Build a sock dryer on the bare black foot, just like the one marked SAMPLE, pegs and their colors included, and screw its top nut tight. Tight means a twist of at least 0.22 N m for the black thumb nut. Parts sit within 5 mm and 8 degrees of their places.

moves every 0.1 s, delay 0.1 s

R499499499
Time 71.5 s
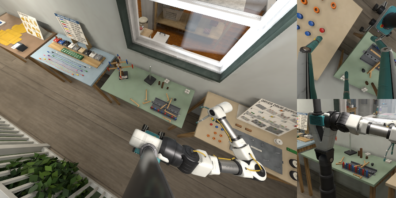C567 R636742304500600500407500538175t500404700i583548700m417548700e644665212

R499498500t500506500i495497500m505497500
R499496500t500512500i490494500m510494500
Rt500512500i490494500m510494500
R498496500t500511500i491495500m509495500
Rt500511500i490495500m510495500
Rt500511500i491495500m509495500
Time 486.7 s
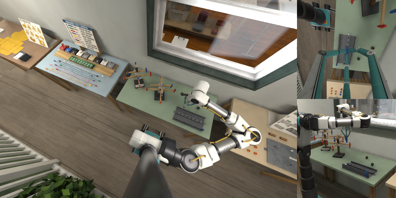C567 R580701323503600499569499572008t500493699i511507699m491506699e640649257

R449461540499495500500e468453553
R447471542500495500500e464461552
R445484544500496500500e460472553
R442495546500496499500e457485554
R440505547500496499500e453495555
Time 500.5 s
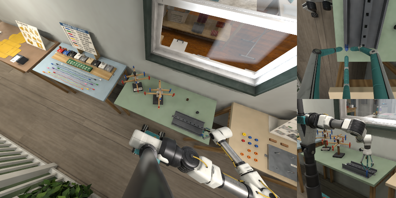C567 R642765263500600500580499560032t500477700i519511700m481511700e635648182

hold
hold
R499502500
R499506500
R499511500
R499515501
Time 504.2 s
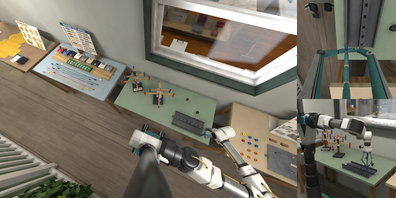C567 R641757264500600500579500562008t500490698i510505700m491505699e634646180

R477459561499479500500
R475459564499477500500i483492493
R475458566499477500500
R475458567500477500500
R475458567500477500500e515507566
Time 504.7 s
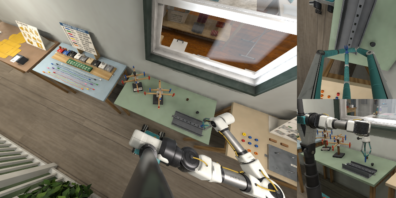C567 R633741286500600499560501580008t500490698i510505700m492506699e641651197

R474458567500477501500e512501567
R474458567499477500500
R474458567499477500500t500508498i483493493m514492494
R474458567500477500500
R474459566500477500500
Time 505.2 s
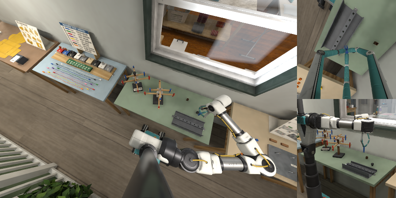C567 R623725311500600498533502594008t500490698i510505700m492506699e645652224

R474459566500476501500
R472460565500476500500
R470462564500476500500
R464467561500477500500
R457472557500477500500e476487563
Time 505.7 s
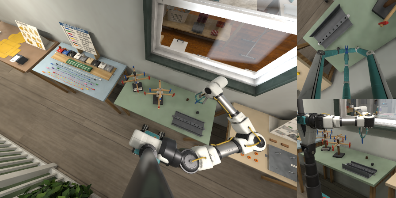C567 R613710337500600498501502600008t500490699i510506700m491505699e642649252

R449480552500477501500e473490560
R442486548500477501500e471491556
R435492544500477501500
R431495541501477500500
R428497540501477500500
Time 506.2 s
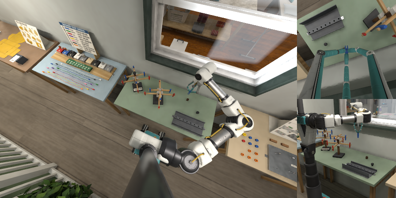C567 R595702357499600496471503596008t500490699i510506700m491505699e631645276

R427498540501477501500t500509497m515494494
R427499540500477501500e452497551
R427499540500477501500
R427499539500476501500
R427499539501476501500
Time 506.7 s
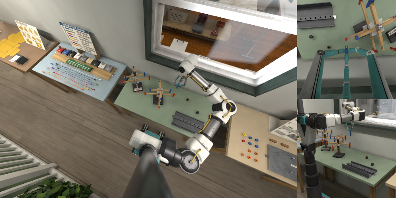C567 R567702372499600496443503582008t500490699i510506700m492505699e613644296

R428499539501477501500
R429499538501478501500
R435499535500479501500e433496533
R443499530501482501500e439494526
R457499522501486500500
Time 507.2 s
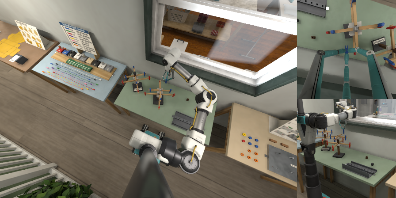C567 R541703387499600495421502561008t500490699i510506700m492505699e588643312

R471499514501491500500
R483499508
R491499504501497500500
hold
hold
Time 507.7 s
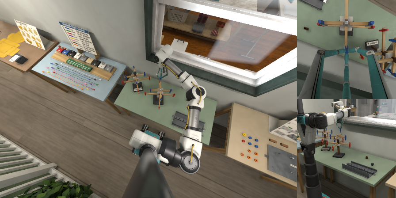C567 R530703393499600495413502550008t500490699i510506700m492505699e575642316

hold
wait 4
R499499498
hold
hold
hold
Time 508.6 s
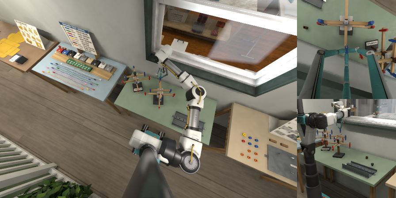C567 R529703393499600496413501549008t500490699i510506700m492505699e575642316

Ri482493493
hold
hold
R500501500499503501500
R502503500499505502500
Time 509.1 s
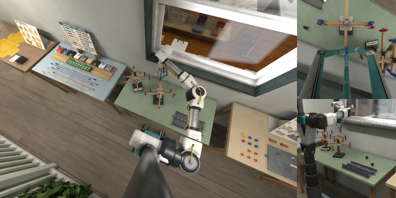C567 R529703393499600496413501549008t500490699i510506700m491505699e575642316

R504505500500508502500
R504505500500508502500
R503503500
hold
R499502500
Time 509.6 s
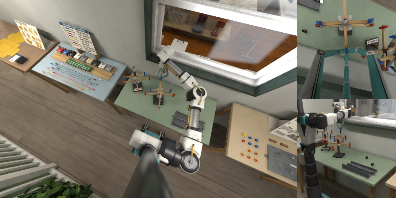C567 R531704393497600495417500556008t500490699i510506700m491505699e577643316

R499503499500501500500
R499505499
R499507499
R498513498
R498519498
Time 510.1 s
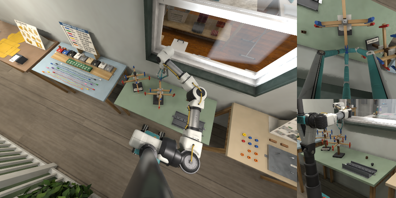C567 R531706393496600495418499557008t500490699i510506700m491505699e577644316

R498524498
R498526498
R498522498t501508498i483491493m515495495
R498517498
R499510499
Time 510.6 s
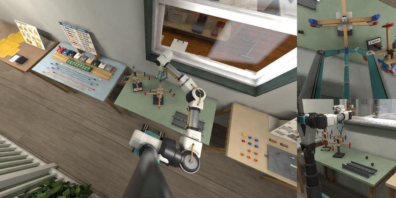C567 R531715393496600495418500557008t500490699i510506700m491505699e578650316

hold
R499501499
hold
hold
hold
Rt501506498i486494495m511495496
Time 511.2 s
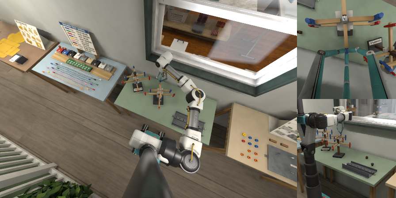C567 R531717393496600495418500557008t500490699i510506700m491506700e579651316

Rt500502500i495498499m504498499
Rt500499500i501500500m499500500
Rt500499500i501500500m499501500
Rt500498500i501501500m499501500
Rt500498500i501501500m498501500
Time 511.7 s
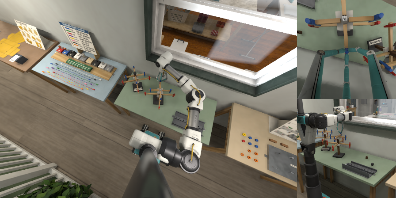C567 R531717393496600495418500557012t500489700i512507700m490507700e579651316

Rt500494500i504503500m495503500
Rt500492499i506503499m493504499
Rt500494500
hold
Rm499500500
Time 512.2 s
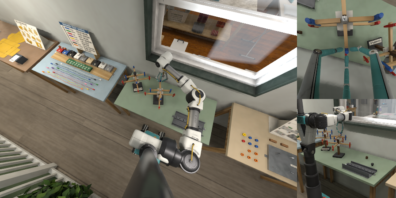C567 R531717393496600495418500557028t500480699i517510699m483511699e579651316

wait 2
R499494500
R499487500
R502479500500501500500e499488500
R507476498501503499500t500497500i502502500m498501500e505486498
R523490492501509499500t500491500i507504500m493504500e523493492
R539509486502515498500t500490500i508505500m492504500
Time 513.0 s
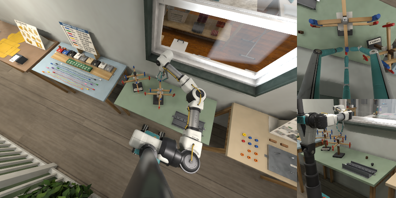C567 R532713393496600496419499558030t500479700i518510699m482511699e579649316

R554528481502520498500m494503500
R561536479503523498500t500498500
R563540477503525498500
R564541476503525498500
R564543476503525498500e549522464
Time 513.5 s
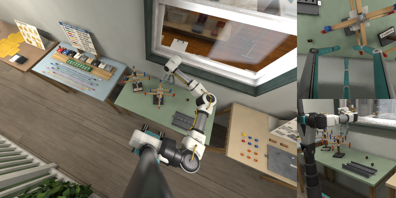C567 R551721388498600500435499576048t500469700i526515699m474515699e598653307

R564543477504525499500
R564542477504525499500
R564542477504525499500
R564542477504525499500
R564542477504525499500
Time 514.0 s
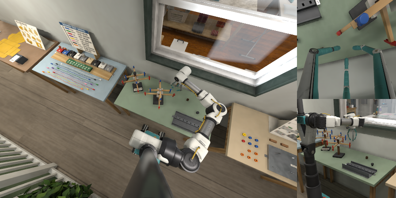C567 R576738380500600505464496593048t500469700i526515699m474515699e616662293

R564543477505525500500e529520460
R565542477505525500500e527518459
R565542477505525500500e524516459
R564543477505525501500
R561544478505525501500
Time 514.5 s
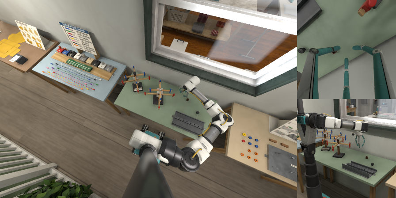C567 R602755372503599510498490599048t500469700i526515699m474515699e627670278

R554546480505525501500
R538545486505521501500
R521542491504517500500
R509532496503512500500
R502520498
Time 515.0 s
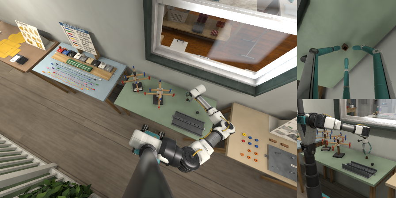C567 R621773367505599515528484595048t500469700i526515699m474515699e631678267

R500509499
hold
hold
hold
hold
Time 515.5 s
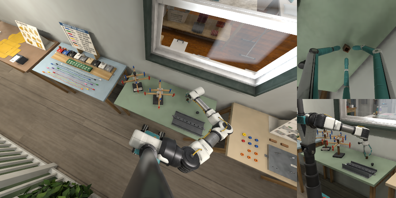C567 R622778366506599516534483593048t500469700i526515699m474515699e630681267

hold
hold
R499498500
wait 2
R499501500
R499505501
R499512501
R499516501
R499516501
R499513500e496504504
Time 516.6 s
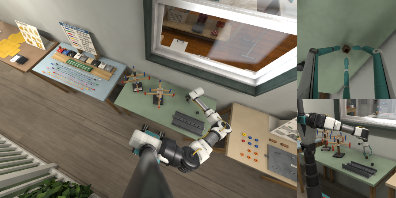C567 R622782367506599516534483593048t500469700i526515699m474515699e629683268

R499508500
hold
hold
Rt500503500i498499500m502499500
Rt500505500i496497500m504498500
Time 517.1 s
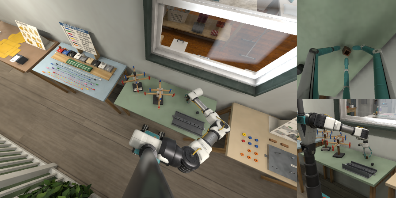C567 R622785367506599516534483593048t500470700i526515699m474515699e628684269

Rt500505500
Rt500505500i496497500m504498500
Rt500505500i496498500m504498500
Rt500505500i496498500m504498500
Rt500505500i496498500m504498500
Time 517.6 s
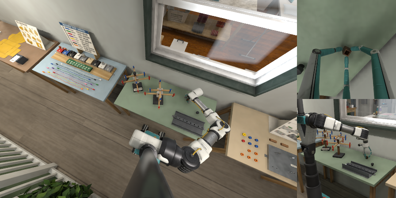C567 R622785367506599516534483593033t500478700i520511699m480512699e628684269

Rt500505500i496498500m504498500
Rt500505500i496498500m504498500
Rt500505500i496498500m504498500
Rt500501500i499500500m501500500
Rt500504498i494497498m506496498
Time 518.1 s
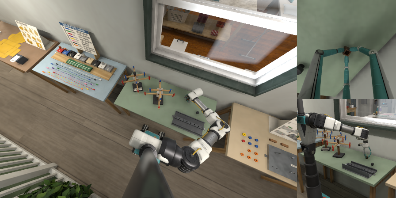C567 R622785367506599516534483593023t500485700i517509700m483510700e628684269

Rt500508497i488493496m511493496
Rt500510496i485491494m515492494
Ri485493495m515494495
Rt500504499i484496495m516496495
Rm516497495
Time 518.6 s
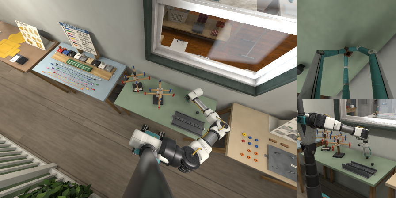C567 R622785367506599516534483593016t500491697i515506699m485506699e628684269

Ri483497494
Rm516498495
Rt500502499i484498495m515498496
hold
R499498499i484498495m515498495
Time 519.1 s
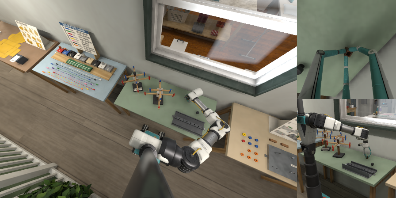C567 R622785367506599516534483593015t500491697i515507699m485507699e628684269

R499493499t500501500m516498495
R498486499m516499495
R496473500t500500501i484498495
R491461500
R480448500500498500500m516498495
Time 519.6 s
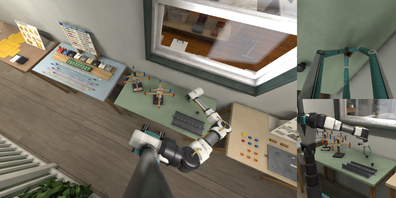C567 R621781367506599516534483593016t500491698i515507699m485508699e629682268

R469438500500496500500t500505497i487494495m513493495e509476499
R460432500500495500500e508473502
R456430500500494500500t500504498
R454429500499494500500i487496496m514495496
R454429499499494500500t500504499m514496496
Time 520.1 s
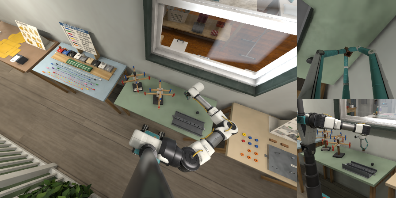C567 R609757367505598517529482594016t500491697i515506699m484507699e632674268

R454429500499494500500
R454430499499494500500e497471516
R454429500499494500500
R454430499499494500500i486497496m515496496
R451433499500494500500m515496495
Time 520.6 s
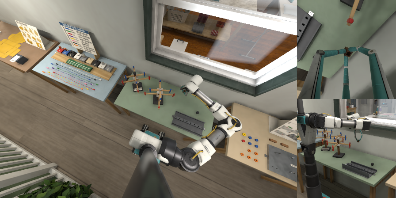C567 R592730367504598517521482596016t500491697i515506699m484507699e632663273

R449438499500494500500
R444448500500494500500t500503499
R438458500499494500500i486496495m515496495e479479531
R431471500499494500500e476484532
R425481500500494500500e471488535
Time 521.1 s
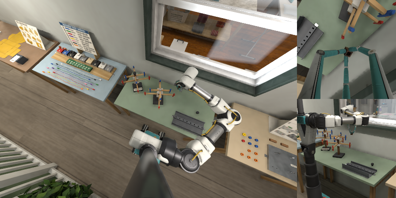C567 R571709367503598517513482598016t500491697i515506699m484507699e626654283

R421490499500494500500e466495537
R420495499500495500500i485497495m516497495e462497538
R425498500500495501500e464498534
R434499500500496501500
R450499499500496501500
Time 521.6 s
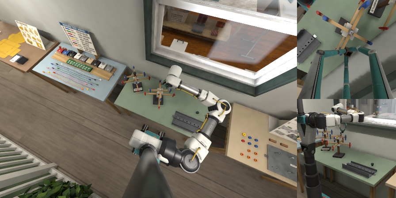C567 R542706367501599517506483598016t500492697i515506699m484508699e613650297

R465498499
R480499499t500502499
R489499499
hold
Rt500502500
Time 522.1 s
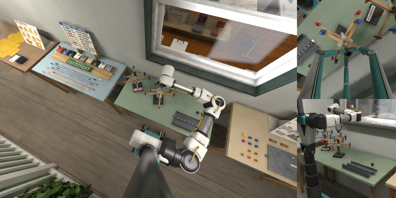C567 R532705366500599517503483598016t500491697i515506699m484508699e606649303

hold
hold
hold
R497501498502502499500i484498495
R495503496505503499500
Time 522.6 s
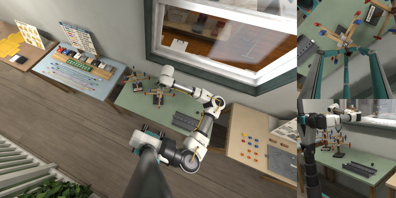C567 R531705366500599517503483598016t500491698i515506699m484508699e606649303

R492508493508506499500
R491511491510507500500
R492515493508505500500
R495518495505503500500
R497518498
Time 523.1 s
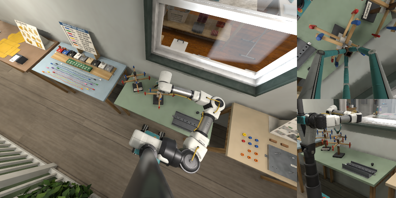C567 R529709365502596527510473596016t500491698i515506699m484508699e607652302

R498515499
R498511499
R498508499t500501499
hold
R499502500t500501500
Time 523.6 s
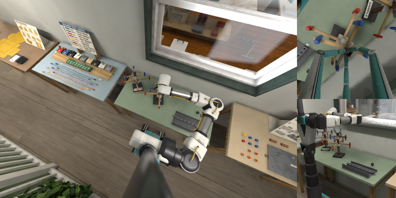C567 R529714365502596528511472596016t500491697i515506699m484508699e607656302

hold
hold
hold
R498501499
R498503499
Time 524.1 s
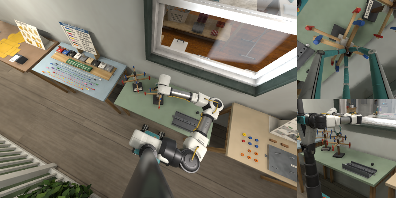C567 R529715365502596528511472596016t500491698i515506699m484508699e607656302

R498507499
R498510499
R499511500
R499509499
R499506499
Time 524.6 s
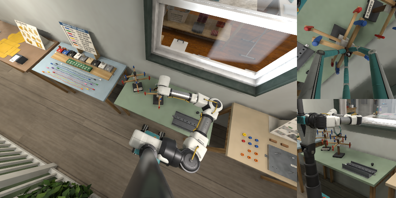C567 R529718365502596528511472596016t500491698i515506699m484508699e607658301

hold
hold
Ri484499495m517496494
hold
hold
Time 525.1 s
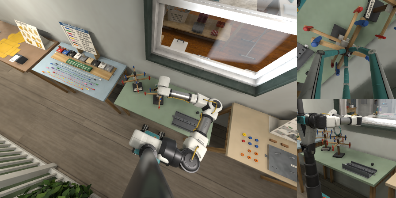C567 R529719364502596528511472596016t500491698i515506699m484508699e607659301

R498499500i484498495
Rt500501500i488499497m512497496
Rt500501500i496500499m504499499
Rt500499500i501500500m500501500
Rt500498500i501501500m499501500
Rt500497500i502501500m499501500
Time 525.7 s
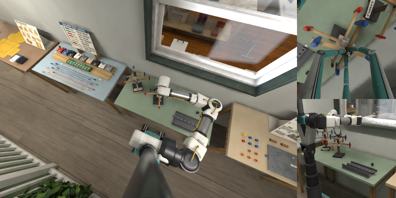C567 R529720365502596527511472596018t500491698i516507699m483508699e607659301

Rt500497500i502502500m499501500
Rt500492500i504503500m496503500
Rt500487501i507506500m492505500
Rt500486501i505504500m494504500
Rt500487502m498502500
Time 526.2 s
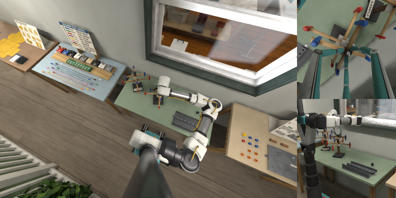C567 R529719365502596528511472595032t500482698i521511699m478512699e607659301

Rt500489502i500501500
Rt500490502
Rt500491502
hold
Rt500492502
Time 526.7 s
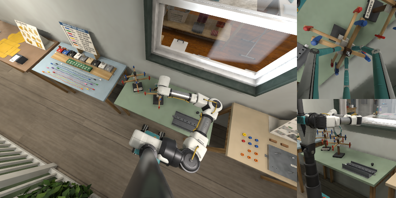C567 R529719365502596528511472595042t500473699i523513699m476514699e607659302

hold
Rt500493502
hold
Rt500494502
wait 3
Rt500495501
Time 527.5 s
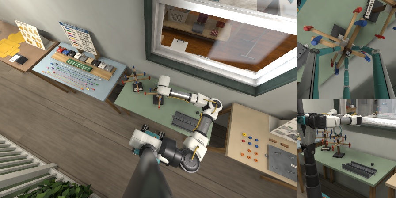C567 R529718365502596528511472596043t500472700i523513699m476514699e607659302

hold
hold
Rt500496501
hold
hold
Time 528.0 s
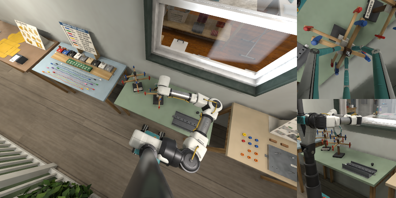C567 R529719365502596528511472596043t500472700i523513699m476514699e607659302

hold
hold
Rt500497501
hold
hold
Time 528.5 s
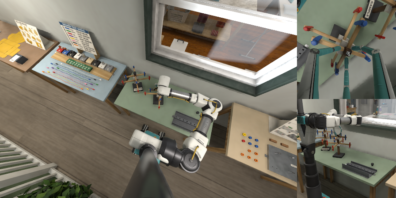C567 R529719365502596528511472596043t500472700i523513699m476514699e607659302

hold
R499502499
Rt500497501
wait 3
R499496497
R499489495
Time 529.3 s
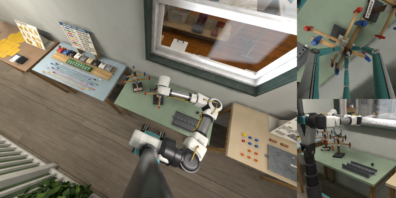C567 R529719365502596527511472596043t500472700i523513699m476514699e607659302

R498478492
R499469489501499500500t500498499i503502500m498501500
R508473485500493498500t500497499i506503500m495503500e513482491
R520485481498485496500
R537505476496475493500
